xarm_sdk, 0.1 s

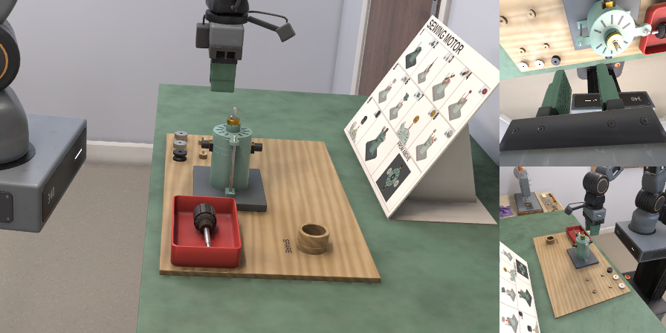R 420 140 994, 0 0 -100, 13 -99 0, 36. Base. Camera 505 -1205 1409, -2 92 -39, 99 5 8
arm.set_servo_cartesian([420.0, 140.2, 994.0, 179.9, -0.1, 7.5])
arm.set_gripper_position(329)
base.move(0.0, 0.0, 0.0)

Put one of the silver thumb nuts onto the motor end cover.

arm.set_servo_cartesian([393.9, 185.1, 977.9, 180.0, 0.0, 7.5])
arm.set_gripper_position(334)
base.move(-0.1, 0.0, 0.0)
